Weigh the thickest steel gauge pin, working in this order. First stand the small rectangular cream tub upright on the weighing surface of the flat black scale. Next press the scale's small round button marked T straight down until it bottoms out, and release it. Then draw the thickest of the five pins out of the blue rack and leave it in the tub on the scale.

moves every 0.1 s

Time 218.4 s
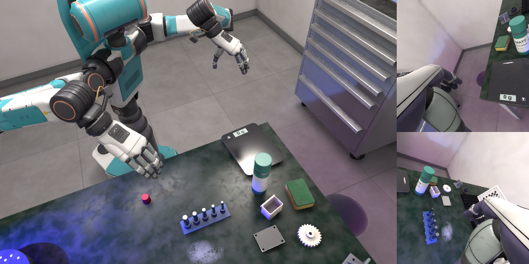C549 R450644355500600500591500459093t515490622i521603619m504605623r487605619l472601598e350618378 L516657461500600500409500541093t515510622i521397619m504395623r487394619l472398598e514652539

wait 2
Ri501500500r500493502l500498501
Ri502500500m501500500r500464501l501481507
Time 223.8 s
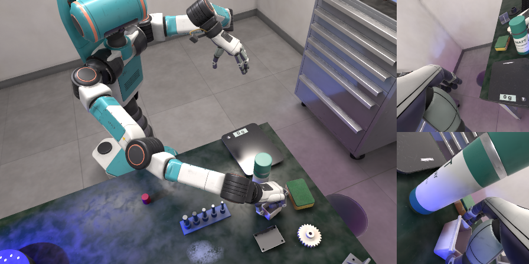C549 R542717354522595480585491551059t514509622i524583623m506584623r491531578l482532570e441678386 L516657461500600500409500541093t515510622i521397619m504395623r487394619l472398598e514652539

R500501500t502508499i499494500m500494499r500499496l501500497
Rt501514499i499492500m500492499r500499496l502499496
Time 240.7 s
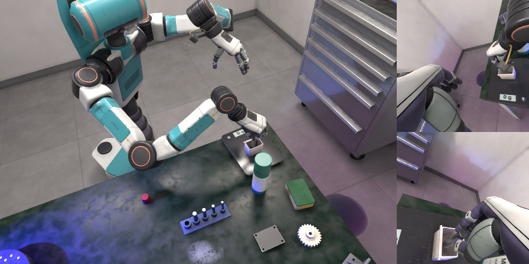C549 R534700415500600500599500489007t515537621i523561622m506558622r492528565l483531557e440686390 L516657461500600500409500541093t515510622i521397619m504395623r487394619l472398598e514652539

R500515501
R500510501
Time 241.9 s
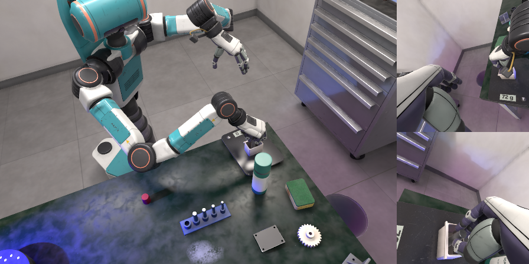C549 R534705415500600500599500489010t515535621i523562622m506560623r492528565l483531557e439689390 L516657461500600500409500541093t515510622i521397619m504395623r487394619l472398598e514652539

Rt500499500i500501500m500501500r500501500
hold
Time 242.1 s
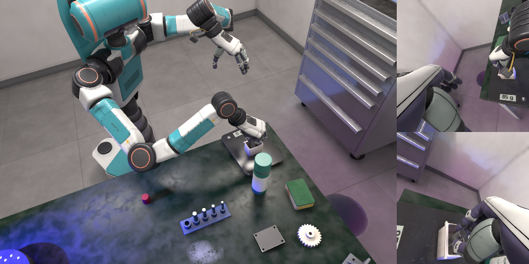C549 R534705415500600500599500489012t515535621i523563622m506560623r492529565l483531557e439689390 L516657461500600500409500541093t515510622i521397619m504395623r487394619l472398598e514652539

Rt500495500i500505500m500506500
Rt500490500i500509500m500510500r499501506l499501504
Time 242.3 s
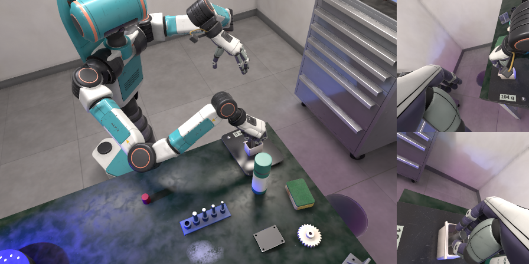C549 R534705415500600500599500489017t515532622i523566622m506564623r492529565l483531557e439689390 L516657461500600500409500541093t515510622i521397619m504395623r487394619l472398598e514652539

R499493500t500488500i500513500m500512500r499501507l499500506
R499482500t500487500i500513500m500512500r500501504l500500510
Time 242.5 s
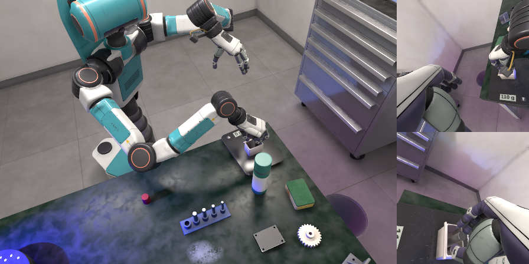C549 R534703415500600500599500489033t515524622i523574623m506572623r492530571l482532562e439688390 L516657461500600500409500541093t515510622i521397619m504395623r487394619l472398598e514652539

R496471500t500488500i500513500m500511500r500502507l500501507
R490464499t500488500i500510500m500511500r500501503l500501504
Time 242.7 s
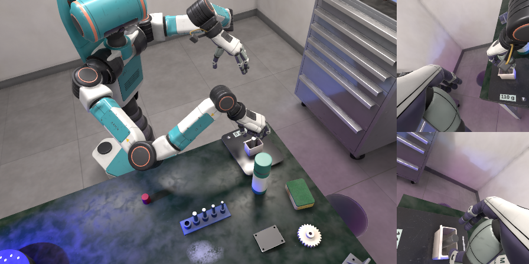C549 R533696415500600500599500489049t515517622i523582623m506579623r492531575l482532566e440686389 L516657461500600500409500541093t515510622i521397619m504395623r487394619l472398598e514652539

R477466496t500488500i500510500m500511500r499501503l500501502e493485486
R462475494t500489500i500511499m500511500r500500502l500500502
